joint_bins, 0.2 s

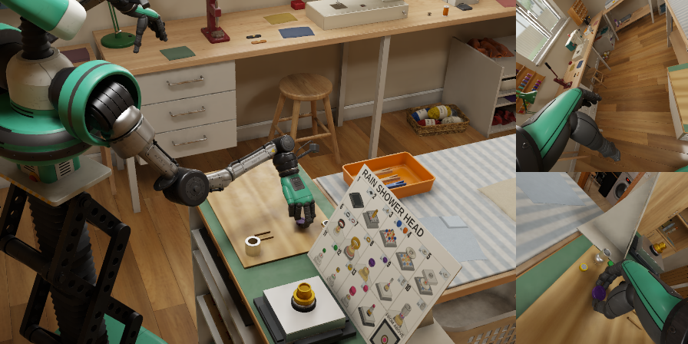R joints 21 23 3 71 -16 -102 99, 423 -503 26, -1 1 -100, -41 -91 0, 25, tips 15 26 124, 24 66 126, 6 67 125, -10 40 65, -21 39 59. L joints 77 36 -53 117 54 -108 62, 453 88 404, 0 0 -100, -100 0 0, 96, tips 15 12 123, 21 -106 124, 4 -106 125, -13 -107 122, -28 -104 102. Torso joints 390. Base. Camera -844 -1313 1189, 66 50 -56, 61 -80 0

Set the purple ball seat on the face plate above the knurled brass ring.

126 130 130 137 129 122 124 26 128 128 128 128 127 128 128 126 128 128 128 127 128 128 128 128 128 128 128 128 128 128 255 128 128 128 128 128 128 128 128 128 128 128 128 128 128 128 128 128 128 128
